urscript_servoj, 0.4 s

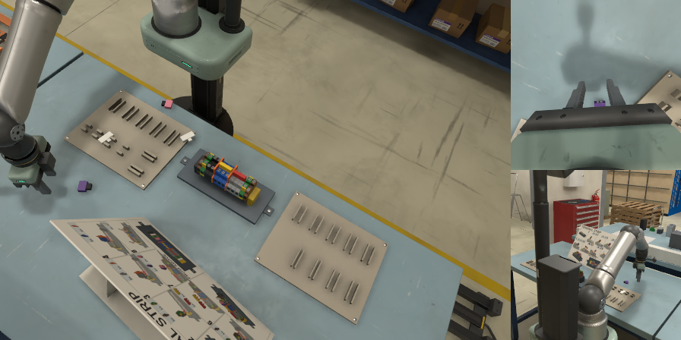R joints -5 54 7 68 -7 58 -111, 686 106 32, 0 0 -100, -82 -57 0, 40. Torso joints 478. Base. Camera 811 676 840, -48 -18 -86, -52 85 12
servoj([-0.0957, 0.9456, 0.1223, 1.1839, -0.1155, 1.0209, -1.9440])
rq_move(162)
set_torso([0.478])
set_base([0.000, 0.000, 0.0000])

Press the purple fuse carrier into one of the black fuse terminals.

servoj([-0.1199, 0.8961, 0.1219, 1.2337, -0.1106, 1.0194, -1.8978])
